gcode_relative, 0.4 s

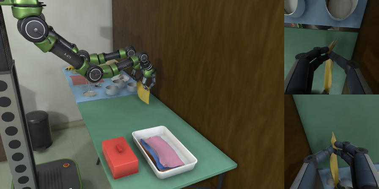R 757 -107 948, -2 1 -100, -100 1 2, 0, tips 0 1 143, 12 15 144, -12 12 146. L 758 87 946, -1 0 -100, 100 -1 -1, 0, tips 0 -1 143, 12 -15 144, -12 -11 147. Base. Camera 121 -1390 1523, 38 83 -40, 91 -40 3

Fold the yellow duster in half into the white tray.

T1 G91 G1 X0.0 Y1.9 Z0.2
T2 G91 G1 X-0.1 Y1.9 Z-0.1
M100 (base) -0.1 -9.4 0.0
